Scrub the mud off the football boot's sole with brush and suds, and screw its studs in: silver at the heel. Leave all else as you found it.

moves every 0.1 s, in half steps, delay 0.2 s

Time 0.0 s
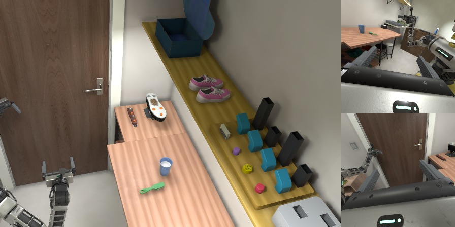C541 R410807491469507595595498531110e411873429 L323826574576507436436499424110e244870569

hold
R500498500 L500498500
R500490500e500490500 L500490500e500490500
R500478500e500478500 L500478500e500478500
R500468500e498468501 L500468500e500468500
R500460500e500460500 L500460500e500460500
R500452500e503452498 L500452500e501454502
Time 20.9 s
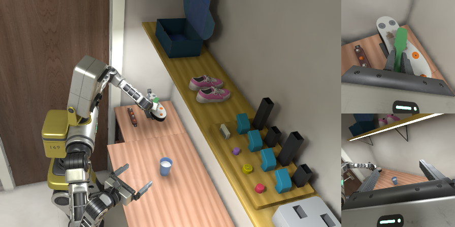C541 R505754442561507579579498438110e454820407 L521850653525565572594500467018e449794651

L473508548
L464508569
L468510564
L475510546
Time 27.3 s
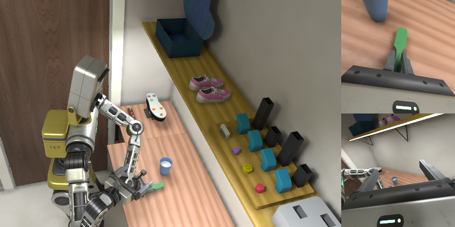C541 R505754443561507579579498439110e454820407 L526883516567567534545500411018e495809559

L497436502494496505500
L502430509484488512500
L506426515471480522500
L508424521463474528500
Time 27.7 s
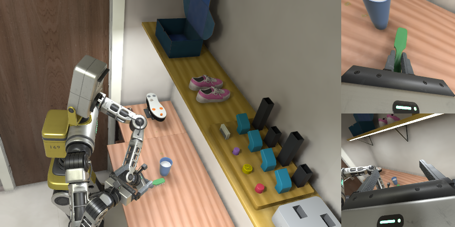C541 R505754442561507579579498439110e454820407 L526870517562572532549496413018e500801565

L510424523462470529500
L510424520460470530500
L512424519458472531500
L512428523458472531500
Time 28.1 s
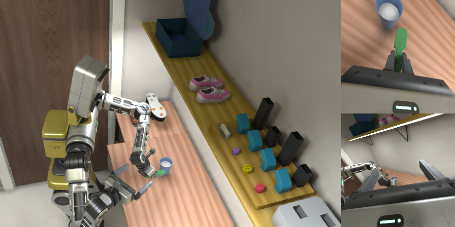C541 R505754443561507579579498439110e454820407 L527853521539590518568485428018e503795583

L515434526460470530500
L522448533460470530500
L528464541458472531500
L534482552458472531500
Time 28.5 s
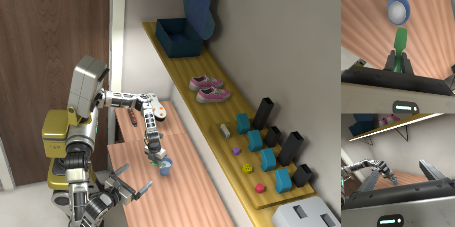C541 R505754442561507579579498439110e454820407 L531838527515599494585484450018e501794598

L540492560460472530500
L541498562462474529500
L538498554465476526500
L530498540474480519500
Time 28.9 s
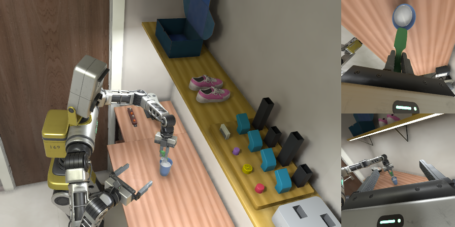C541 R505754443561507579579498439110e454820407 L539835539497593464596493473018e494799612

L519500526484488512500
L510500513492494506500
L502500503
hold
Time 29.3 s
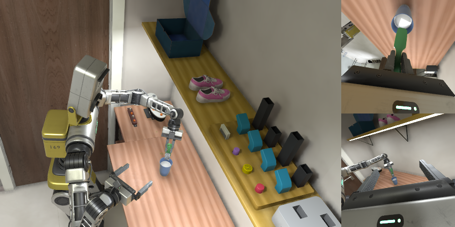C541 R505754443561507579579498439110e454820407 L544835546492586450599500484018e492802615

hold
hold
L497516500
L496534498
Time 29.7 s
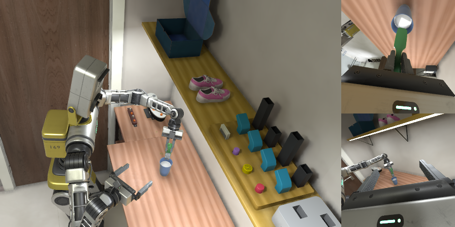C541 R505754443561507579579498439110e454820407 L544835546492586450599500484018e492802615

L497548500
L500552500
L500556500
L500554500
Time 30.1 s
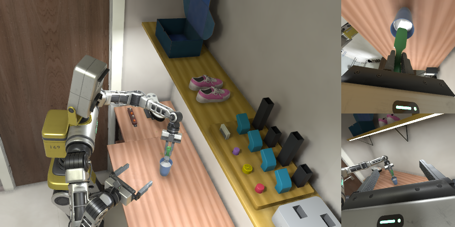C541 R505754443561507579579498439110e454820407 L543844546492587451599500484018e490806615

L500546500
L500534500
L500518500
L500506500
